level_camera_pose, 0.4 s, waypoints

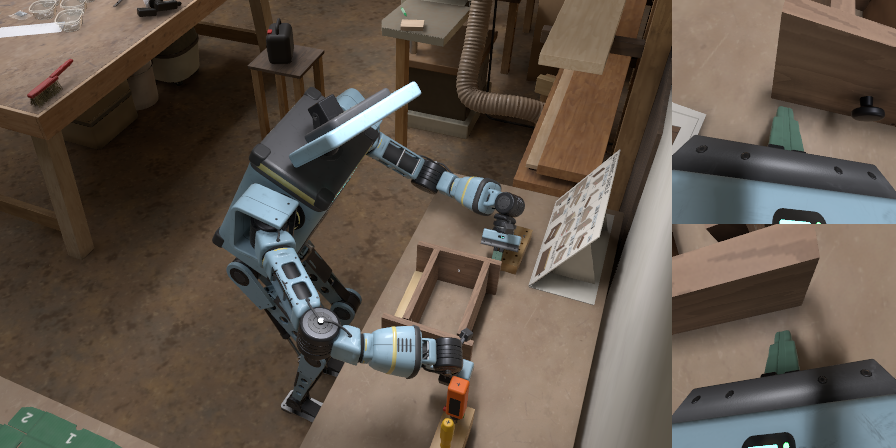R 229 1488 1010, 15 92 35, 91 1 -41, 0. L 403 1493 1379, -27 70 -66, -92 0 38, 0. Base. Camera 2312, -3 68 73, 100 5 0
R557872502515592535591501459000 L601873595473570434408500538000 B500500500

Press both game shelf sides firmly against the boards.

R565872509514593534592500461000 L599873588473571435408500539000
